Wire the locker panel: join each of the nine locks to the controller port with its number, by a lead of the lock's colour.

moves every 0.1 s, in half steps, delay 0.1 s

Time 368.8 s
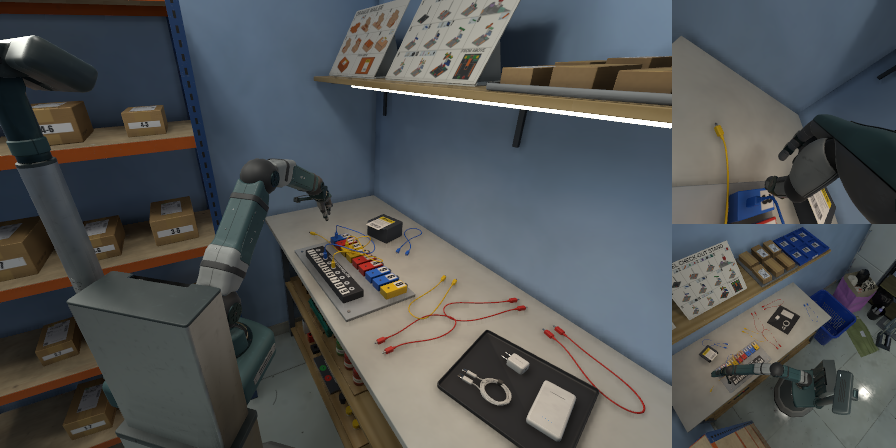C527 R485645573514598513522484596016t515525624i515568625m506543574e447564459

R478502563504520526500
R477502562503520527500
R479504560503522527500
R480510558502522525500
R483524551502520522500
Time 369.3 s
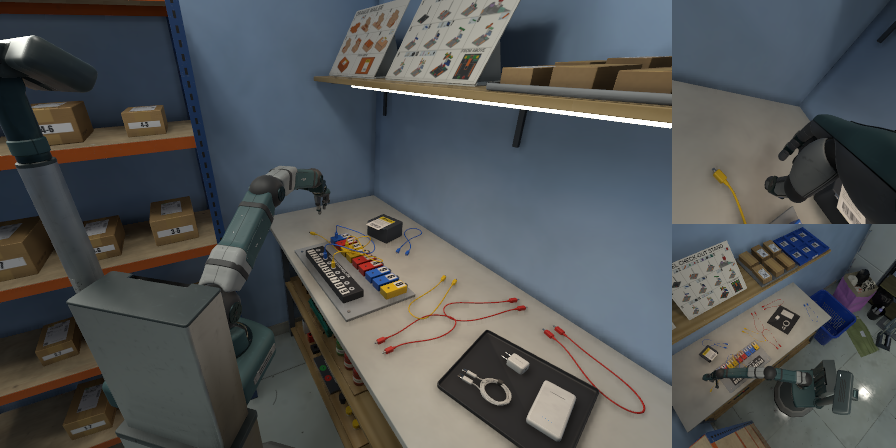C527 R478646590492599514544491589016t515525624i515568625m506543574e448579471

R484540543504520521500
R490554532502518518500
R493564523502516515500
R495566515502512511500
R496558509501510509500
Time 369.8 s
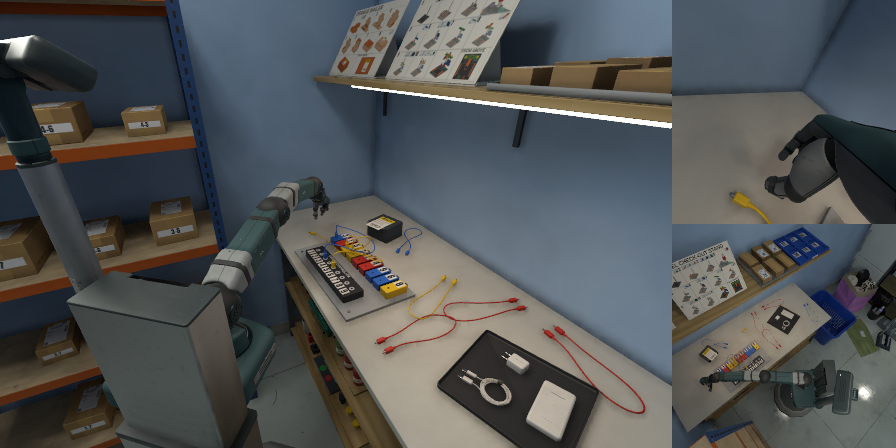C527 R475657599478596518559499581016t515525624i515568625m506543574e448599480

R499544506
R500530504500504504500
R499514503
R500504500
hold
